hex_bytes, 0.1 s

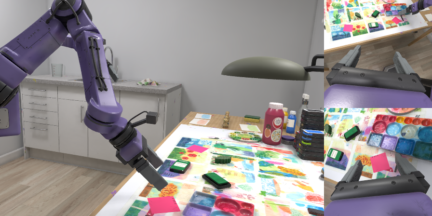R 5 296 638, 66 74 14, 10 9 -99, 94. L -229 105 1102, 57 67 -48, -67 4 -74, 94. Camera 395, 1 19 98, 100 -5 0

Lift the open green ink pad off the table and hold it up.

8537648837687ED89F000800800800800800800000
